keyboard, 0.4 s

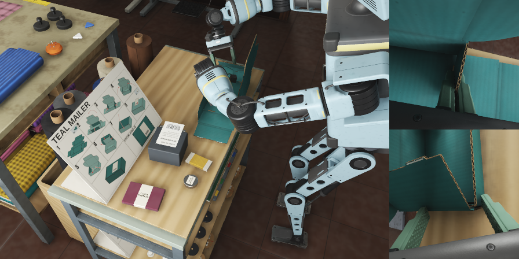R 134 994 1261, 24 79 -57, -91 38 14, 79. L 135 1037 1022, 46 86 -20, -39 -1 -92, 2. Base. Camera 1895, 0 75 66, 100 0 0

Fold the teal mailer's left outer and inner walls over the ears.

R> a5 f5 s10 i12 q1 l6 x1 L> x2
